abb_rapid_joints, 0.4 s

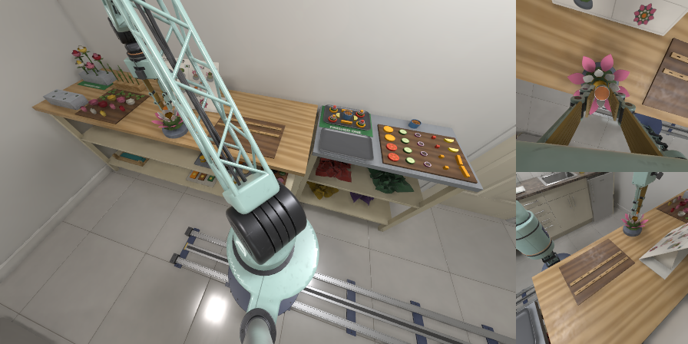R joints 35 47 81 -1 54 45, 762 -518 180, -2 0 -100, -98 -18 2, 36. Torso joints 166. Base. Camera 3 141 745, 18 -55 -81, -95 -31 0
MoveAbsJ [35.1,46.5,80.9,-0.8,53.8,45.0], vmax, fine, tool0;
g_MoveTo 36.1;
Set_torso [165.5];
Set_base [0.0,0.0,0.0];

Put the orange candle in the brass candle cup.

MoveAbsJ [35.1,47.4,81.7,0.1,50.9,44.2], vmax, fine, tool0;
g_MoveTo 26.7;
Set_base [0.1,0.0,0.0];
